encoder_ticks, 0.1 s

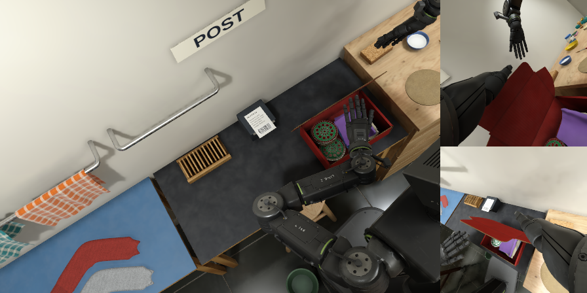R joints -14 101 8 95 137 -73 27, 416 -373 376, -42 73 -54, 80 1 -61, 25, tips 47 87 62, 23 121 81, 4 129 85, -15 122 82, -34 104 70. L joints 64 13 -101 126 -11 -73 77, 372 -159 268, 46 -36 -81, -54 61 -58, 24, tips 46 -87 62, 22 -118 85, 4 -129 85, -15 -122 82, -33 -103 72. Torso joints 820. Base. Camera 138 340 1502, 38 -10 -92, -67 -72 -19
1894,3197,2138,3126,3602,1223,2358,25,47,87,62,23,121,81,4,129,85,-15,122,82,-34,104,70,2778,2194,903,3476,1920,1223,2923,24,46,-87,62,22,-118,85,4,-129,85,-15,-122,82,-33,-103,72,820,0,0,2048

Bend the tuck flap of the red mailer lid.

1955,3211,2119,3164,3589,1164,2312,25,47,87,62,22,120,82,4,129,85,-15,121,81,-34,104,71,2753,2208,848,3467,1815,1262,2931,24,46,-87,62,22,-120,81,4,-129,85,-15,-122,82,-33,-103,72,820,0,0,2048
